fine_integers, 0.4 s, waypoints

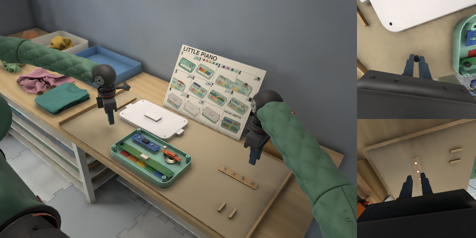R 725 -313 130, 0 0 -100, -100 -6 0, 22. L 590 280 58, 0 0 -100, -45 -89 0, 14. Camera 33 -596 802, 60 54 -59, 67 -74 1
72539,-31333,13047,-22879,21505,7,2174,59029,28003,5786,30548,-7268,-53,1374

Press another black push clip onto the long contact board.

72555,-31374,13027,-22873,21512,0,2174,58393,21592,9199,30552,-7270,-75,0
